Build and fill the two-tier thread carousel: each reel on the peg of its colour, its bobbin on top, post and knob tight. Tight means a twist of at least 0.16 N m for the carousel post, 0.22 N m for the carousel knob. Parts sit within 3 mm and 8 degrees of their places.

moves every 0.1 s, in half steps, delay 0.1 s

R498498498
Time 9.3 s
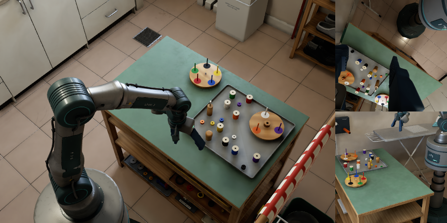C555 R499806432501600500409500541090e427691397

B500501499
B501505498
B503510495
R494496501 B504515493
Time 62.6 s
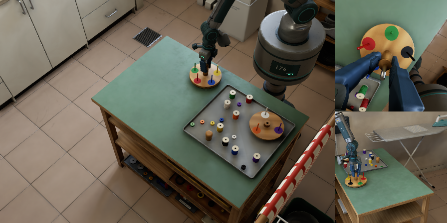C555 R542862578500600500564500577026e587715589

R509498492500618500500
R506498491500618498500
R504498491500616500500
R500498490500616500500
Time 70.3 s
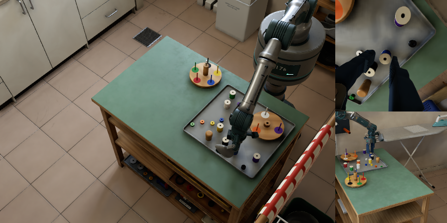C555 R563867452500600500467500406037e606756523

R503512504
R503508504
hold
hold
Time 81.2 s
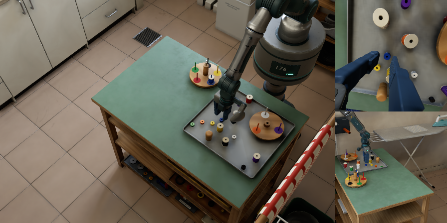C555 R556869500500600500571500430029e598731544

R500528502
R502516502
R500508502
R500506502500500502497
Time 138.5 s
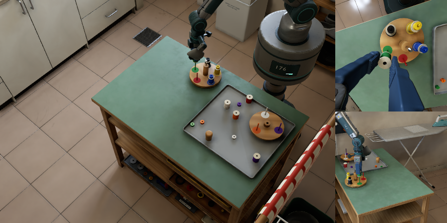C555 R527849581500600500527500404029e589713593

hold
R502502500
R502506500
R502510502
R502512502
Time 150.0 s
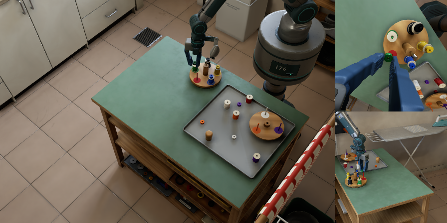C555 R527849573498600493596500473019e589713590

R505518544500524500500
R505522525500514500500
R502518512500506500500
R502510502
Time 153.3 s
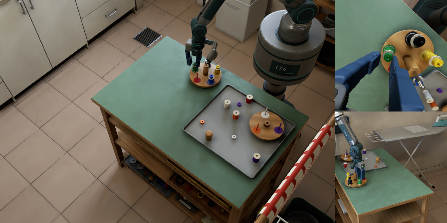C555 R527861581497600493591500459027e583719594

R504434501500502500500
R508422498500504500500
R522424485500506500500
R537438470500508500504
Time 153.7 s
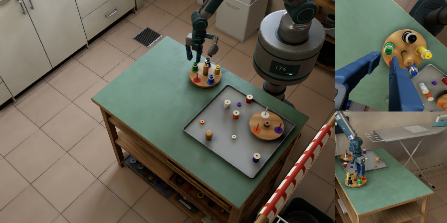C555 R528849581497600493591500458027e590712595

R558460454500510500500
R574480440500512500506
R581498435500514500500
R581510435498512498500
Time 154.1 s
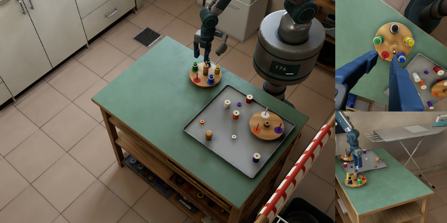C555 R539840571496600494587501451033e602704591

R581516437498510498500
R581520437498510500503
R581520435498510500500
R581520435498510498500
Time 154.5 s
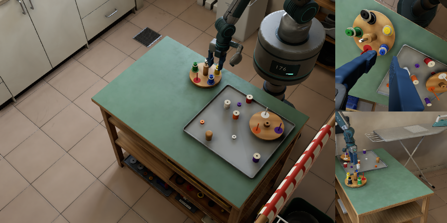C555 R556844557495600494583501444036e608702584

R581522437498508498500
R581522437498508500503
R581522435498510500500
R581522435498510500500
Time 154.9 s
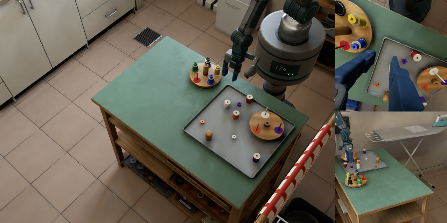C555 R573849543494600494579501438039e614702575

R577526437498510498500
R570530445498510498500
R553534459498508500500
R535536472498506500503
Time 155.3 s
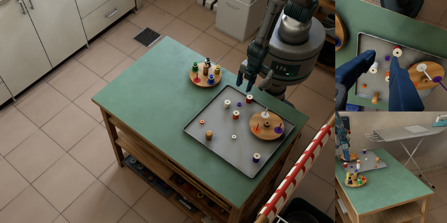C555 R589855530494600494573500432039e619704563

R520532486
R507522494
R502510500
R500504502
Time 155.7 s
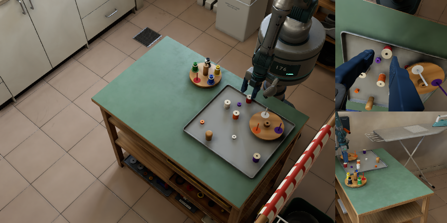C555 R594862526493600494572500430042e618709556

hold
R502498502
hold
hold
hold
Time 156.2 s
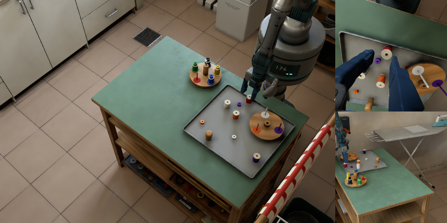C555 R594863526494600493572500430042e617709556

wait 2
R504504499500500500497
R506514499500500500496
R504524499
R502528502500500500496
R502524502
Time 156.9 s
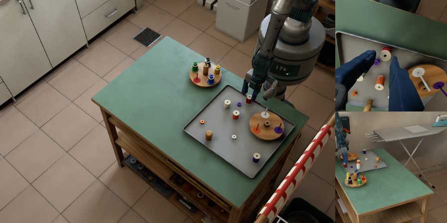C555 R594866525494600493572500430038e616711553

R502516502
R500510502
R501506504
R501502504
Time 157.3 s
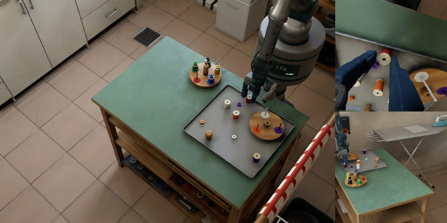C555 R594870525494600494572500430037e614715550

hold
R502498502
R502498502500500500486
hold
hold
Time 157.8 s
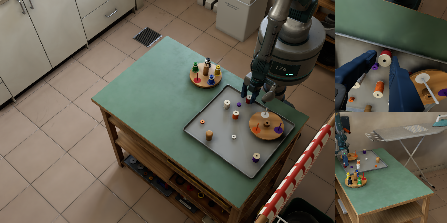C555 R594871526494600494572500430037e613715550

hold
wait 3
R502498502500500500490
hold
hold
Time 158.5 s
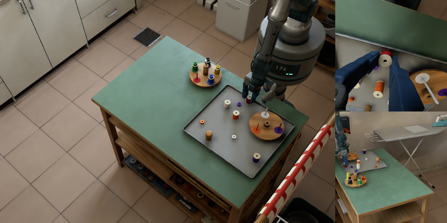C555 R594871526494600494572500430030e613715550

hold
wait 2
R500478500
R496460503
R481448516
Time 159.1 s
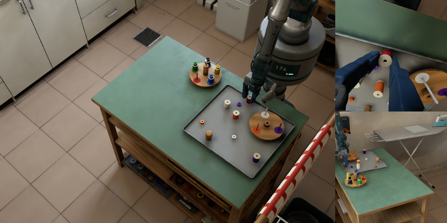C555 R594869525494600494572500430029e614714551

R458446527
R436452537
R421462545
R414470550
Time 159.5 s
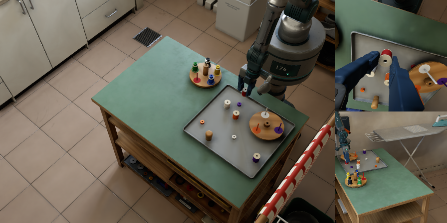C555 R586859530494600493572499430029e614707562

R412472550
R414472550
R414470550
R415470552
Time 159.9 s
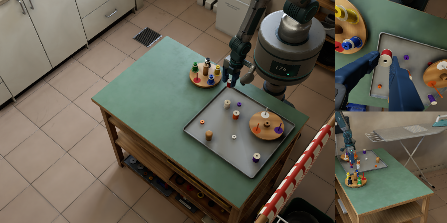C555 R567853541495600493572499430029e608706572

R415470552
R414472550
R416472550
R420478547
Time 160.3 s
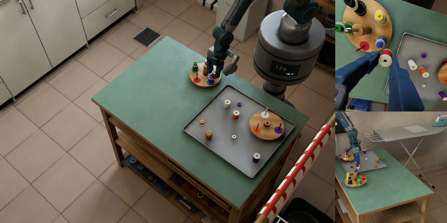C555 R548847551494600493572499430029e602706580

R425484544
R442500534
R460514526
R480520514
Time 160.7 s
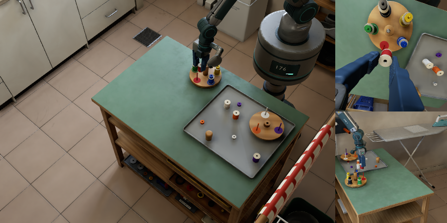C555 R532844560495600494572499430029e595709585

R495518505
R502510502
hold
R502498502
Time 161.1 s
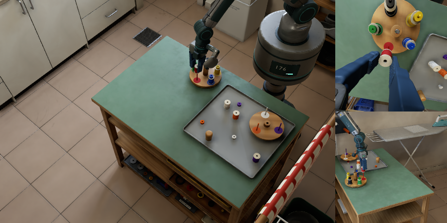C555 R529849562494600494572500430029e592712585

hold
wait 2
R502502502
R502506502
R502510500
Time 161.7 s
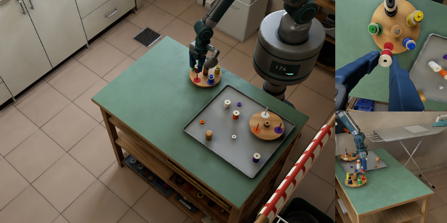C555 R529849562494600494572500430029e592712585

R502512500
R502516502
R502518502
R502532502
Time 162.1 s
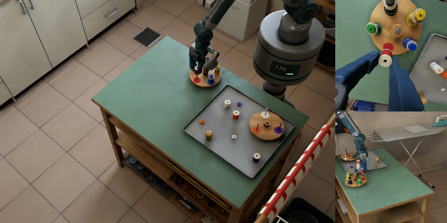C555 R529852562494600494572500430029e590714584

R502542502
R502546502
R502542502
R502530502
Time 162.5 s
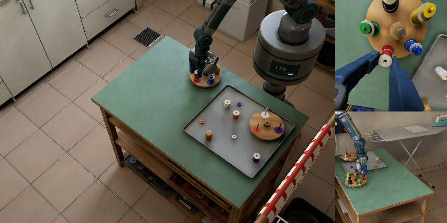C555 R529861562494600494572500430029e585719583

R502520502
R502510502
R502506502
hold
